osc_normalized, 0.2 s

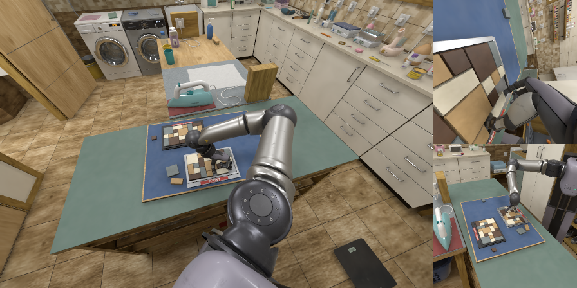R 246 -348 33, -29 28 -91, -70 -72 0, 40, tips 12 3 105, 12 75 105, 5 37 57, -9 35 51. Base. Head -57 52. Camera 91 -65 632, 34 -51 -79, -84 -55 0

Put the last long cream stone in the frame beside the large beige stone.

[-0.003, 0.008, 0.015, 0.051, -0.050, 0.000, 0.03, 0.003, 0.008, 0.000, 0.000, 0.000, 0.000, 0.000, -0.002, 0.010, 0.000, -0.006, 0.016, 0.000, 0.000, 0.000, 0.000, 0.000]
